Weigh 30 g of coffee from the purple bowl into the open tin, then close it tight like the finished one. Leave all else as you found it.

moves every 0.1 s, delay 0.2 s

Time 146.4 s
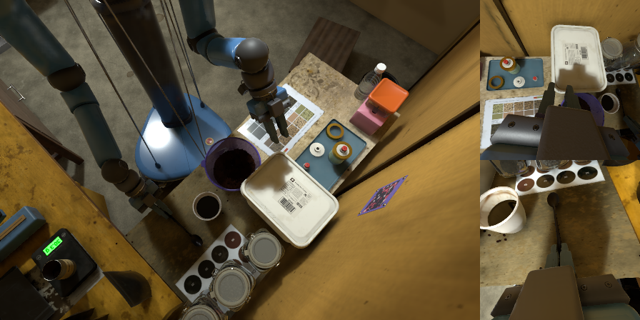C572 R441735278555570454436500423008e373671372 L530671320535577447417500445022e473671407

hold
hold
hold
hold
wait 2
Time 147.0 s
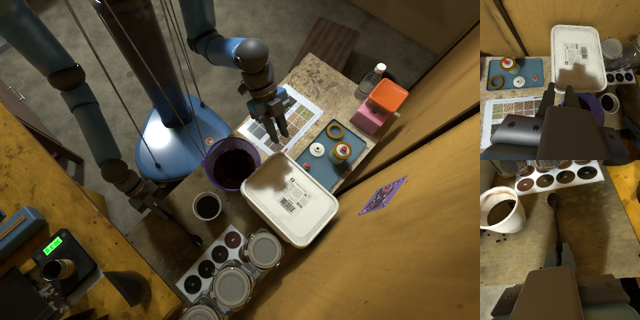C572 R441735278555570454436500423018e373671372 L530671320536577447417500445022e473671407

hold
R500486500 L489505498504507498522
R499472501500501500500 L477510495508516495500
R492465507501505501500 L468514493510522493500
R485464514502509502500 L464517492512525492500
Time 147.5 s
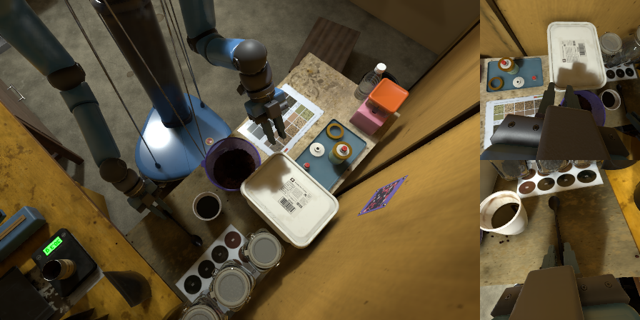C572 R441729278554570454435500424018e372671374 L525673319532579447411506455022e473671408

R478467520503513503500 L462518491513527492500
R474473523504516503500 L463518489513528493500
R476478520504514503500 L464518488512528493500
R482484515503511503500 L465518487511528493500
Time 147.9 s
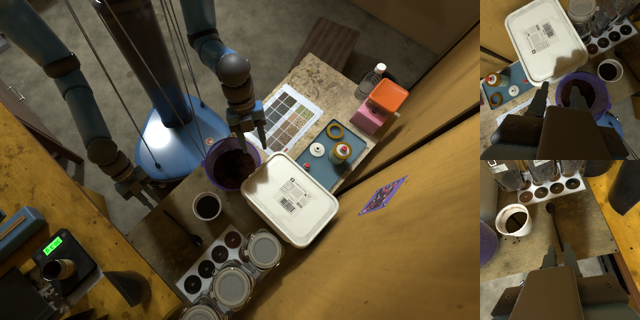C572 R430714287541575447421500439018e365670384 L507682314520586453403524502044e474671408

R490492508502506501500 L466518485511528493500
L466518484510529493500
R500500500500500500500 L467519483510529494500
L468518482510529494500
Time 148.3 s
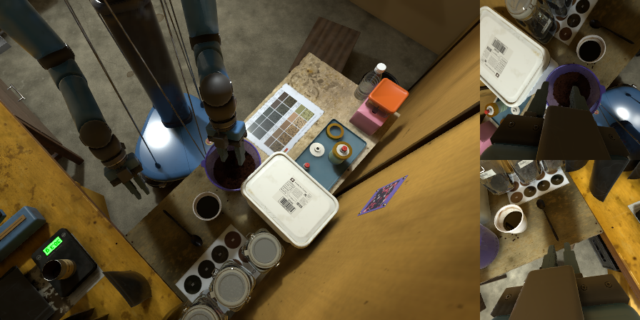C572 R427711290535577446416500445018e362669388 L494689309513591460414530541044e476671403

L469517481509529494500
L470518480508529495500
L471518479508530495500
L472517479508530495500
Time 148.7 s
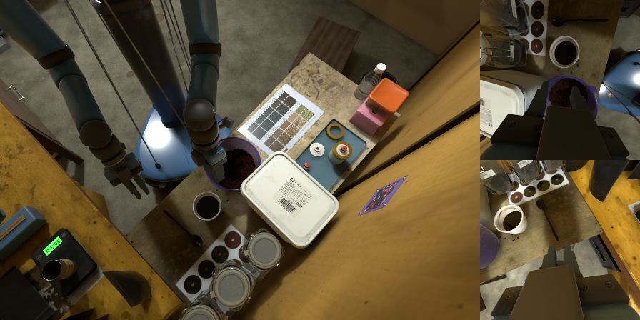C572 R427711290535577446416500445018e362669388 L480697300505595469444528578044e476670393

L474517478508530495500
L475517476508530496500
L476517475507530497500
L477517474507530497500
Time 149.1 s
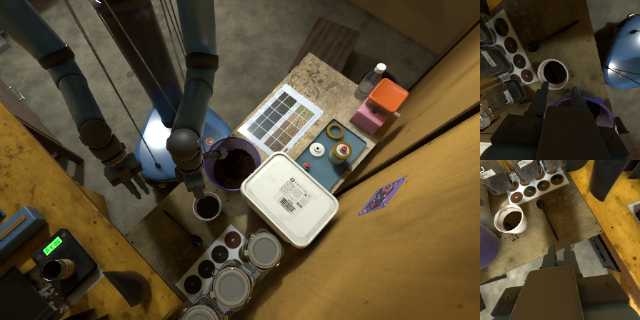C572 R427711290535577446416500445018e362669388 L468705290501598480487519597044e474668379

L478516473507530497500
L479515473507530497500
L480516473506530498500
L482516473506528498500
